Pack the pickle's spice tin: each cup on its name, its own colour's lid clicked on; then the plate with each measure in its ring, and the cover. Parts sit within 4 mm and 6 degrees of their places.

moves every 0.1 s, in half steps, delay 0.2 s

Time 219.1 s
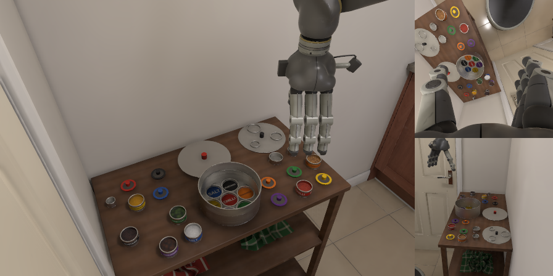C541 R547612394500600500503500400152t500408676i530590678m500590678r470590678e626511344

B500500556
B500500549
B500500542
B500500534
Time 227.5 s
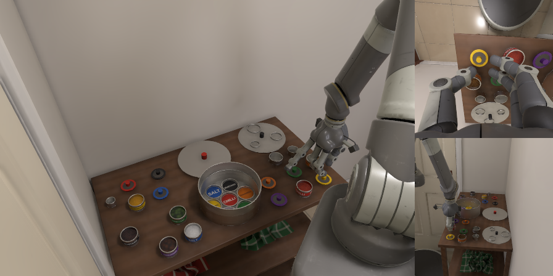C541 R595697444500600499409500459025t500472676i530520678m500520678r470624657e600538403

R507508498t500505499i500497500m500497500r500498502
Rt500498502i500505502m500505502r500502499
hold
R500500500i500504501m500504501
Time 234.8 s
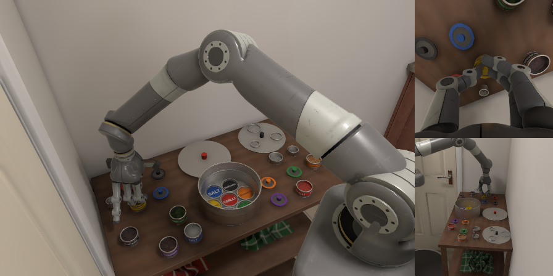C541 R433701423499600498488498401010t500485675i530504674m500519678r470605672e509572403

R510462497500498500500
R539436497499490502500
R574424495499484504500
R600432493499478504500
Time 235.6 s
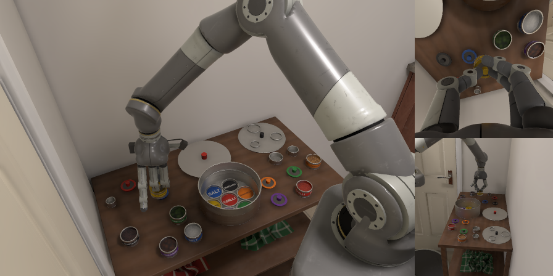C541 R460680421495600497510497401010t500486675i530504674m500519679r470605672e534545403

R622472493495472502500m500482494r500502498
R611484493495474502500
R595494496497478503500
R569504497497484501500
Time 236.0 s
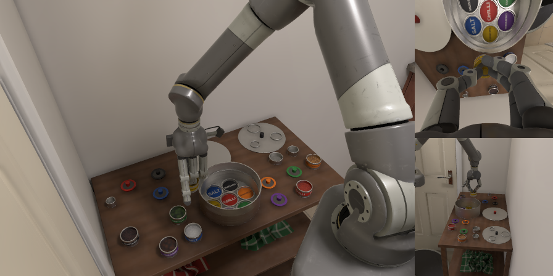C541 R486674419493600494531496405010t500486675i530504674m500519679r470603673e557534402

R544510497496488501500
R522508497
hold
R500500500501500498500
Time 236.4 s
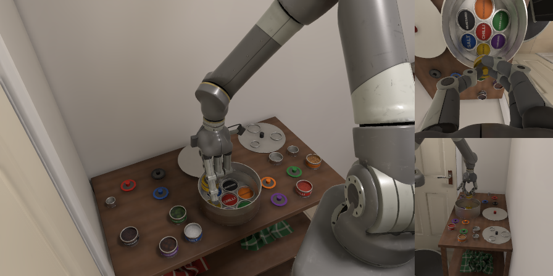C541 R498675419492599491539495408010t500486675i530504674m500519679r470601674e565533403

hold
hold
hold
hold
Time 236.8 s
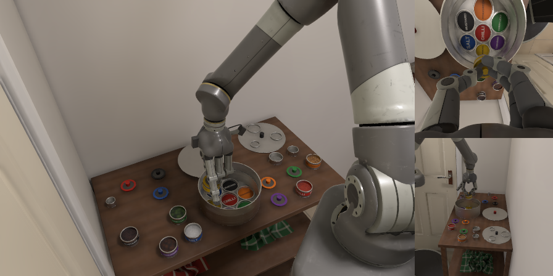C541 R497675419493599491539495408010t500486675i530504674m500519679r470601674e564533403

hold
R500528500497500501500
R499558502493500502500
R499576502
R499578502
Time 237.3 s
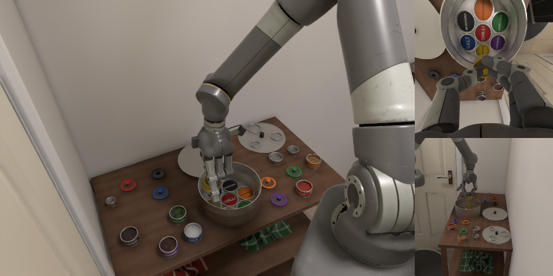C541 R498680418492599490539493408010t500486675i530504674m500519679r470601674e563538407

R501564498
R501546498
R502528501
R503512503
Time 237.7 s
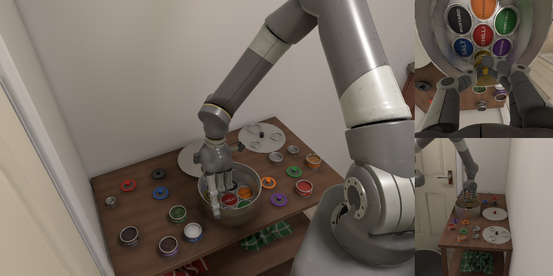C541 R497696418492599488539492408010t500486675i530504674m500519679r470601674e558547414

R502502501
R501502498501500498500
R499502497503500492500
R494504498506500489500
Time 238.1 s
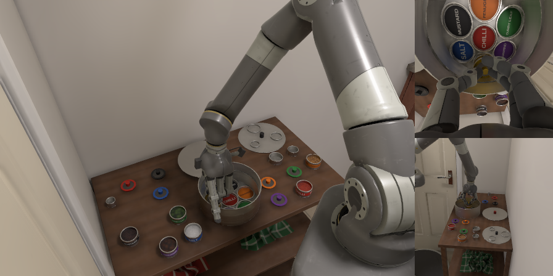C541 R498698419492599488539492408010t500486675i530504674m500519679r470601674e557548414

R492506497506500489500
R492506497506500489500
hold
R500502500
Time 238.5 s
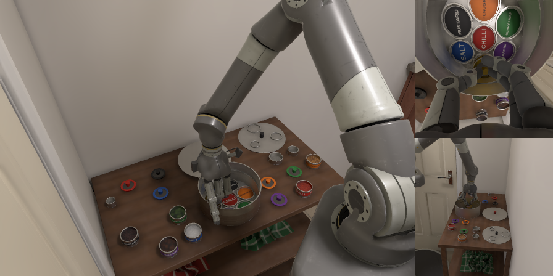C541 R497699418500600492539493408010t500486675i530504674m500519679r470601674e548547411

Rt500510496m500482493
hold
hold
Rt500508497m500486495r500505497
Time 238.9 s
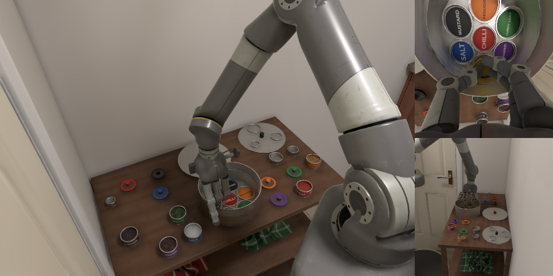C541 R497700418501600493539493408010t500486675i530504674m500519679r470601674e547547411

R501502498t500503499m500495499r500502499
R501500496504500499500t500499500i500501500m500501500r500501500
R502494494508500501500t500498500i500502500m500502500r500499500
R502474494t500497500i500504501m500503500
